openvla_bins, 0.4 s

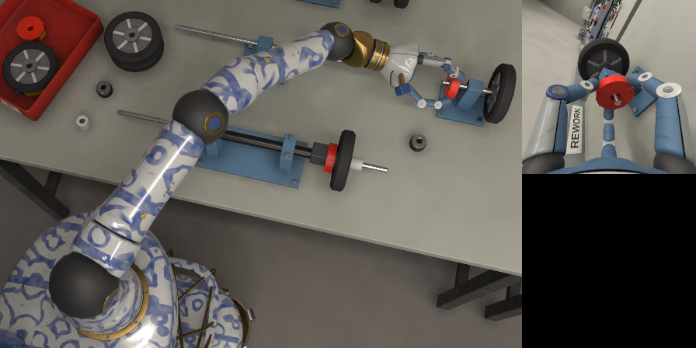R 380 -186 1317, 95 28 16, -23 24 94, 51, tips 0 -24 146, 33 19 146, -33 19 146. Base. Camera 1293, 0 -30 -95

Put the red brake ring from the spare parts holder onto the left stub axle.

127 127 128 126 133 125 63 128 129 127 127 127 127 129 128 128 128 128 128
